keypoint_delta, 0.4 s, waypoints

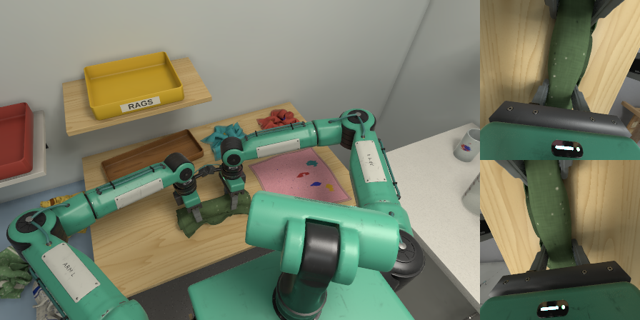R -27 897 620, -4 98 -18, -39 15 91, 45. L -140 896 571, 15 98 -10, 38 -15 -91, 43. Base. Camera 921, 0 74 67, 100 -1 0

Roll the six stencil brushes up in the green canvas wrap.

R496499509501495497510499479 L497499508502495496510498479 B500500500
